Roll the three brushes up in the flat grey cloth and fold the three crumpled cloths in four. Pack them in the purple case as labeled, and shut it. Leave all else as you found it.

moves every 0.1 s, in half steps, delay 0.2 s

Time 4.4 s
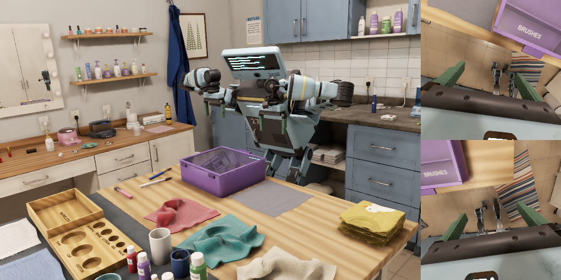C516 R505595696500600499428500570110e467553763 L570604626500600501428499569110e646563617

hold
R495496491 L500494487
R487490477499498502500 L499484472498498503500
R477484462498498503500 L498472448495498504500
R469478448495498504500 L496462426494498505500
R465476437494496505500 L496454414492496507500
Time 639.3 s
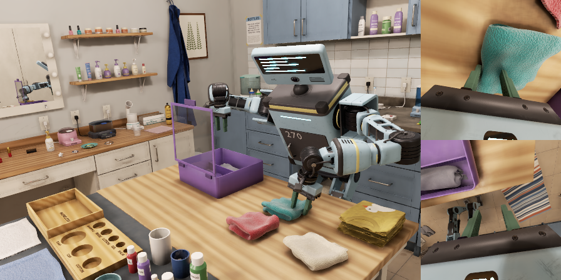C516 R512612682500600500436500576045e517583754 L576656528485597516434478572042e661596517

L502506497
hold
L502508497498498499490
L502508497498498499490
L504508498498500496493
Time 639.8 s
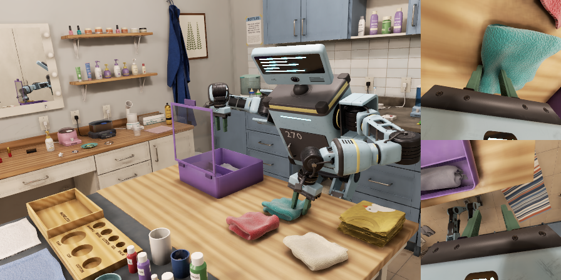C516 R512612682500600500436500576045e517583754 L576656529484597517435477572037e662596517

hold
hold
hold
L504508498498500499490
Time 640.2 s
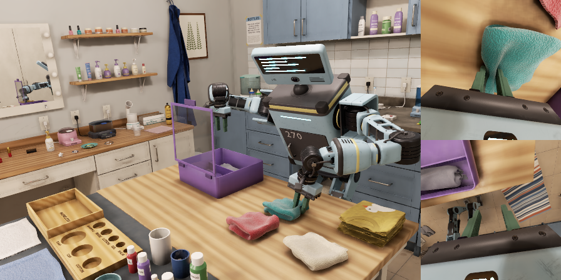C516 R512612682500600500436500576045e517583754 L576656528485597516434478572024e661596517

hold
L503508500501500498491
hold
L503510500500500497493
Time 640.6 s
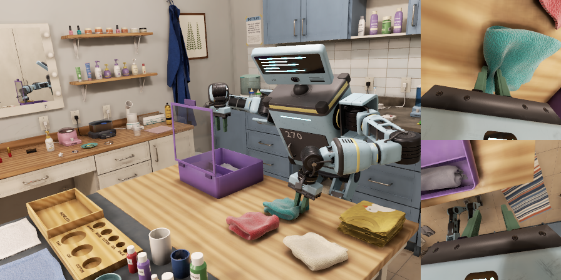C516 R512612682500600500436500576045e517583754 L576656528484597516434478572017e662596517

L503508500498500499493
L504508498498500499493
hold
hold
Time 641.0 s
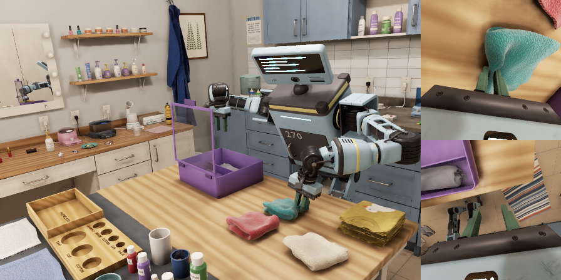C516 R512612682500600500436500576045e517583754 L576655528484597516434477572013e662595517

L503508500
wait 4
L499490502500500497500
L498478503498500496500
L495462506496500495494
L491446511495500494495
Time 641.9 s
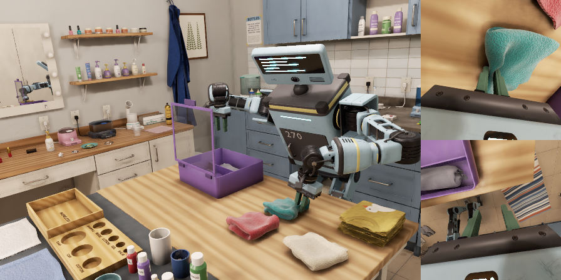C516 R512612682500600500436500576045e517583754 L576654528485597516434478572011e662595517

L487434513495500494495
L489434514495502494500
L491436515495504494500
L491438515494504495500e474464500
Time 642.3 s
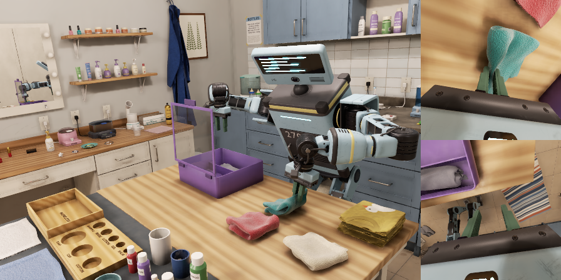C516 R512612682500600500436500576045e517583754 L574644530489599513433483572010e657591517

L491438515494502495500
L493436515495502494500
L493434515495504494500
L495438514494504495500
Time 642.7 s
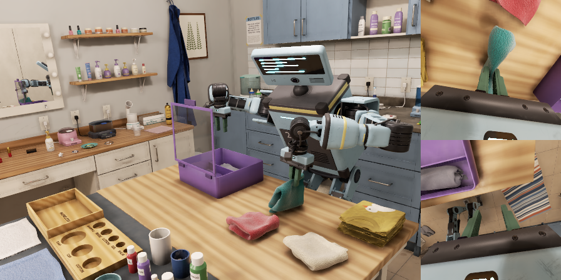C516 R512613682500600500436500576045e516584754 L572630534493599509434489575010e652584517

L495436514495504496500
L496436512495504496500
L499434512495502496500e481464508
L499434512495502496500e486448512
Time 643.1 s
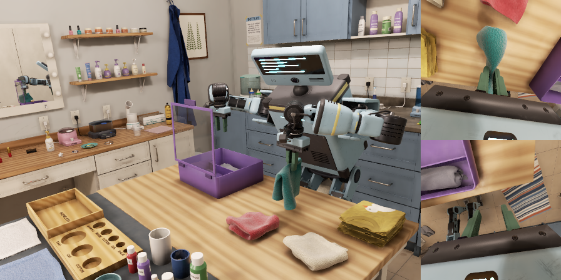C516 R512612682500600500436500576045e516584754 L571616537497600505436494577010e646578518

L497434510495504496500e488438516
L499440512496504495500e489444517
L498448509497502498500e492450517
L498464506497502498500e496466512
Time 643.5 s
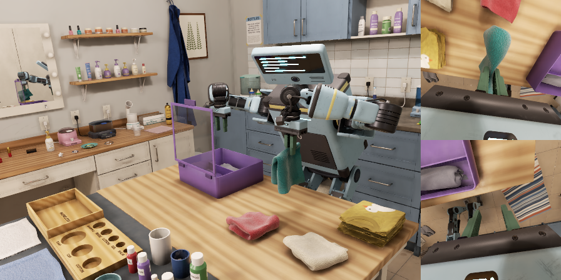C516 R512613681500600500436500576045e517583754 L570602539500600502437498578010e643567521

L500482503
L500494500
hold
L500500500
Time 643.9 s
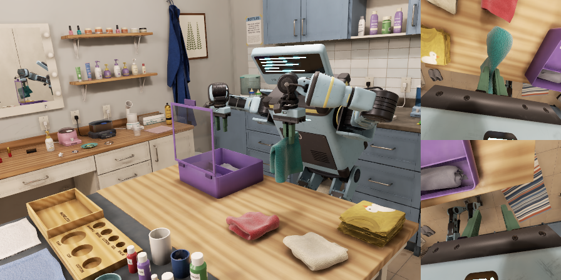C516 R512612682500600500436500576045e517583754 L570593541501600500438501579010e642560523

hold
hold
hold
hold
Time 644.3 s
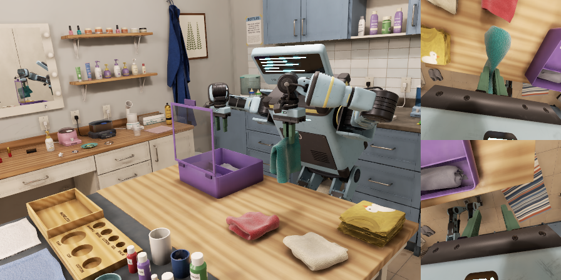C516 R512612682500600500436500576045e517583754 L570593541501600500438501579010e642560523

hold
hold
hold
hold
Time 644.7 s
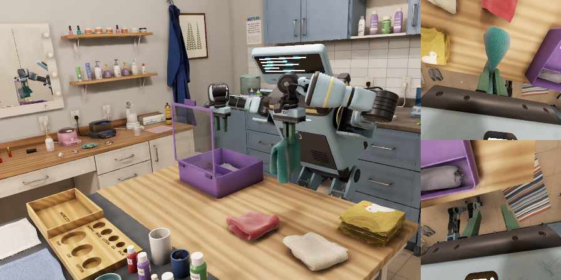C516 R512612681500600500436500576045e517583754 L570593541501600500438501579010e642560523

hold
hold
hold
hold
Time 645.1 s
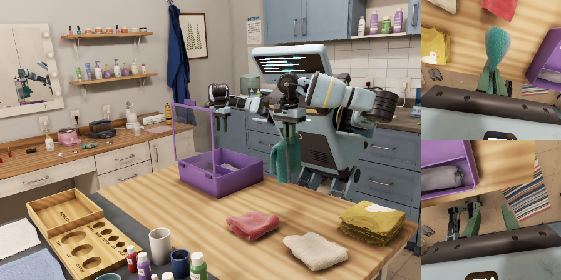C516 R512612682500600500436500576045e517583754 L570593541501600500438501579010e642560523

hold
hold
hold
hold
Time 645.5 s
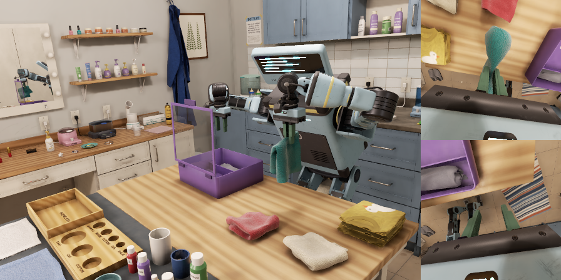C516 R512612682500600500436500576045e517583754 L570593541501600500438501579010e642560523

hold
hold
hold
hold
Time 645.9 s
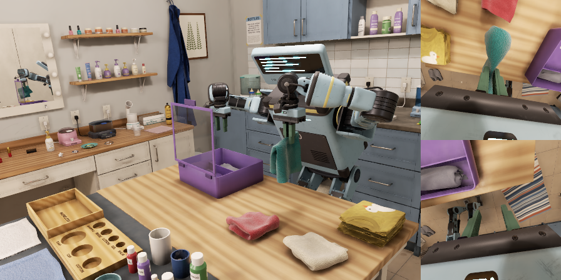C516 R512612682500600500436500576045e517583754 L570593541501600500438501579010e642560523

hold
hold
hold
B500496500
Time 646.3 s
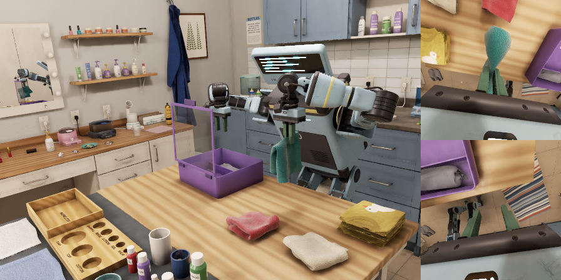C516 R512612682500600500436500576045e517583754 L570593541501600500438501579010e642560523

B501491500
B501487500
B502482500
B502477500
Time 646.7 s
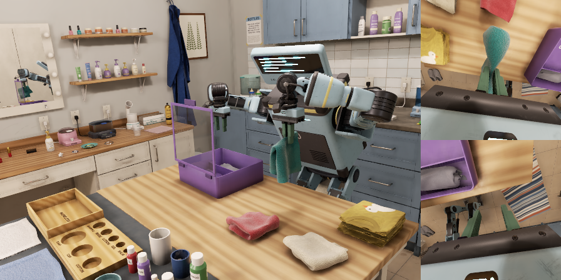C516 R510612683500600500436500576045e516583755 L569593542501600500438500579010e640560524

B503474500
B503471500
B503468499
B503465499
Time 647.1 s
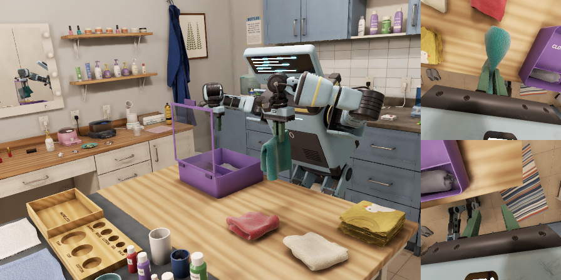C516 R503612690500600500436500576045e509583762 L561593549501600500438501579010e634560531

B503463500
B504463500
B504463500
B504463500
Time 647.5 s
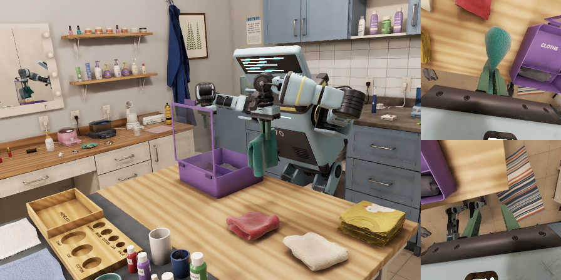C516 R492612701500600500436500577045e498583772 L550593560501600500438501579010e623560541

B503464500
B503466500
B503468500
B503471500
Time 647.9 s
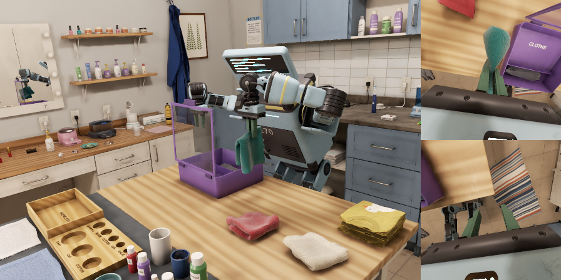C516 R480612712500600500436500577045e487583784 L538593571501600500439501579010e612560552

B502474499
B502478499
B502482500
R501500498 B501487500
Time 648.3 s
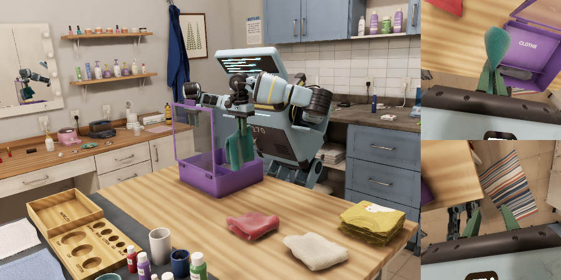C516 R472612721500600500436500577045e478583793 L529593580501600500439501579010e602560561

B501492500
hold
hold
hold
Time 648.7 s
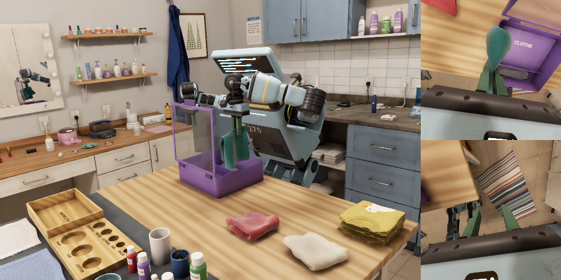C516 R468613725500600500436500577045e474583797 L526593584501600500439501579010e598560566

hold
hold
hold
hold
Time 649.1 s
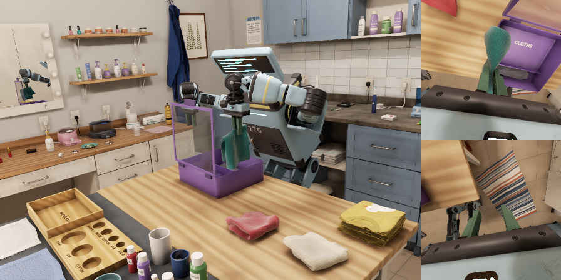C516 R468613724500600500436500577045e474583797 L526593583501600500439501579010e598560566

hold
hold
hold
hold
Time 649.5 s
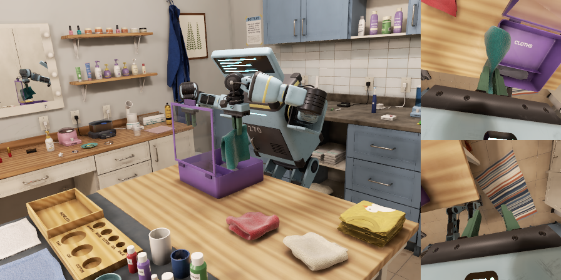C516 R468612724500600500436500577045e474583797 L526593583501600500439501579010e598560566

hold
hold
L490500513
L478500528
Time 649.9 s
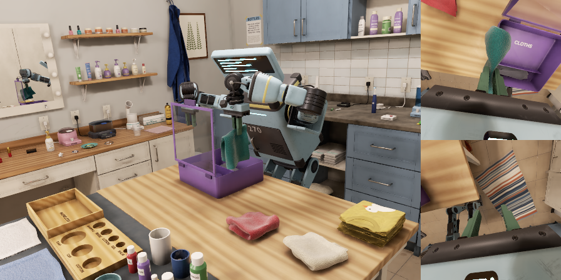C516 R468612724500600500436500577045e474583797 L526593583501600500439501579010e598560566

L465500546502500501500
L456500557
L452500562503502502500
L449500562e448486525
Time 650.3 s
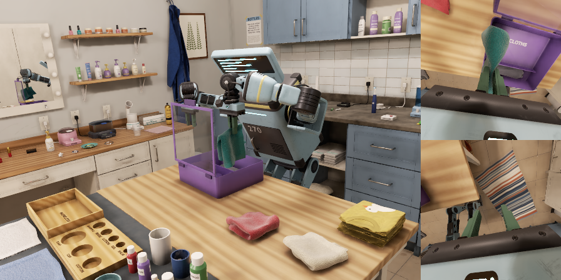C516 R468612724500600500436500577045e474583797 L521593591501600501438500579010e593559567

L449500562500500503500
L451500563502500504500
L451500563
L451500563
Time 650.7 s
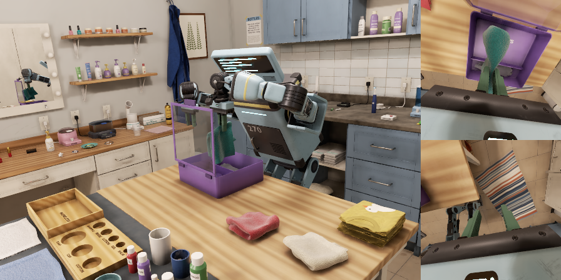C516 R468612724500600500436500577045e474583797 L510593604499600502439498579010e581557573

L451500563503500502500e449490539
L451500563
L452500562502502504500
L452498562502502504500
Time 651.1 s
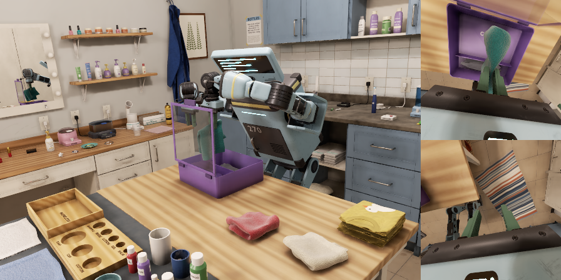C516 R468613724500600500436500577045e474583797 L499593618498600504438495579010e569555580

L451500560
L449502562503500502500
L451506563e458500551
L452512562505500504500e461500551
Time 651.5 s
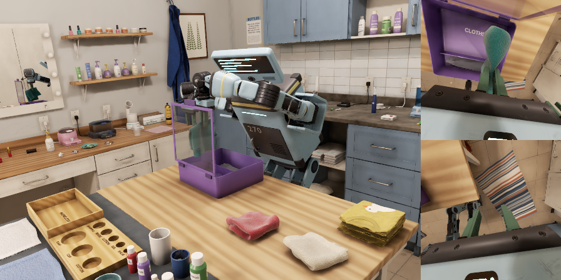C516 R468612724500600500436500577045e473584797 L488593633496600505439493579010e556555593

L452518562505502504500
L454526556505502504500
L467540543505500506500
L479550527505500506500
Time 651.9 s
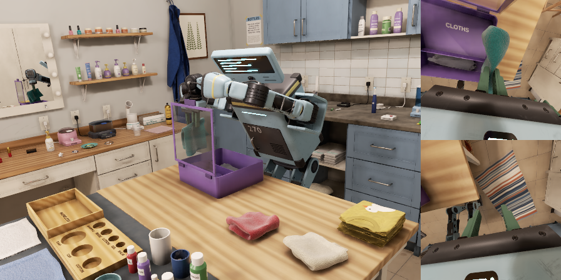C516 R468613724500600500436500577045e473583797 L478597646495600508439490579010e547557605

L491550511505500504500
L498540503503500502500
L498522499503500502500
L500506500
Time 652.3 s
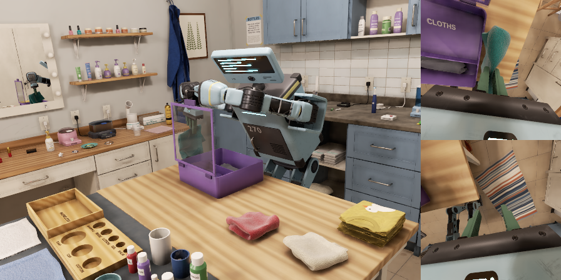C516 R468612724500600500436500577045e474583797 L475606650492599511439487578010e545561605

hold
hold
L500500500
hold
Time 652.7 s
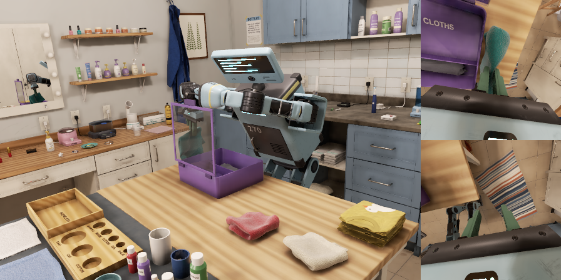C516 R468612724500600500436500577045e474583797 L475608650491599512439485578010e545563603

hold
hold
hold
hold
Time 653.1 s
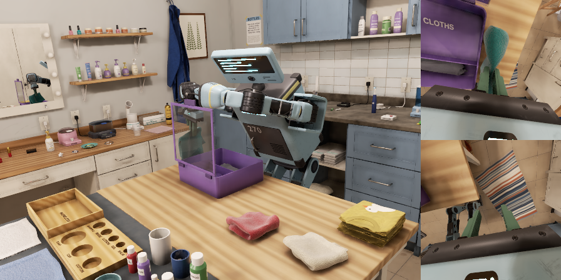C516 R468612724500600500436500577045e474583797 L475608650491599512439485578010e545563603

hold
hold
hold
hold
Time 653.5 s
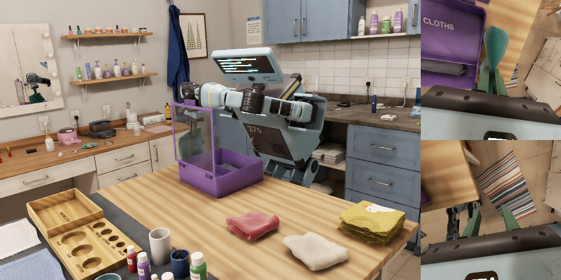C516 R468612724500600500436500577045e474583797 L475608650491599512439485578010e545563603

hold
hold
hold
hold
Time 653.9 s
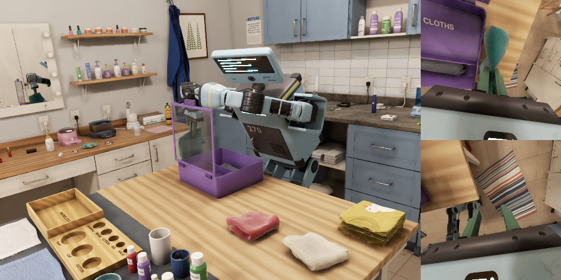C516 R468612724500600500436500577045e474583797 L475608650491599512439485578010e545563603

hold
L502502494502500501500
L507506488503500502500e513498480
L512510479505500504500
L515514471505500504500
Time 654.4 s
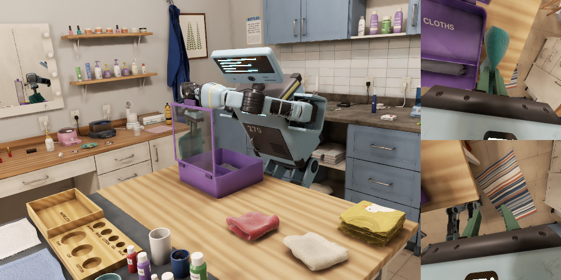C516 R468613724500600500436500577045e474583797 L475609649491599512439485578010e545563603

L516516469505500504500
L516514469505500504500
L515514471505500504500
L516516472505500504500
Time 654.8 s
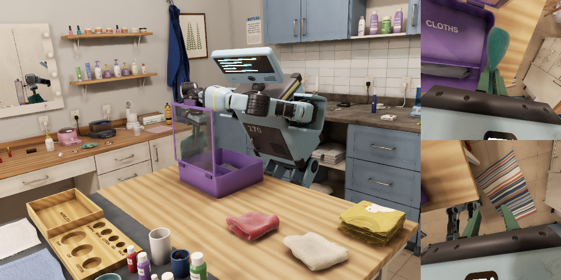C516 R468613724500600500436500577045e474583797 L479612642488598516440480577010e551566593

L518516473505500504500
L519516472505500504500
L516518472
L515518474503500502500
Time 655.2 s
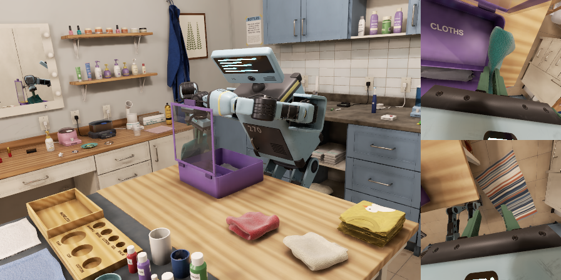C516 R468613724500600500436500577045e474583797 L482615637486597518440477577010e555568588

L517520475505500504500e526510472
L518522476505502504500
L517524478505502504500
L516526479505500504500
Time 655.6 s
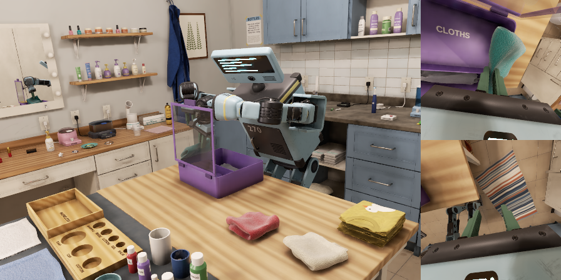C516 R468612724500600500436500577045e474583797 L486619631484596521441474576010e560571581

L514526478505500504500
L515524481505500504500
L511520486
L509516489503500502500
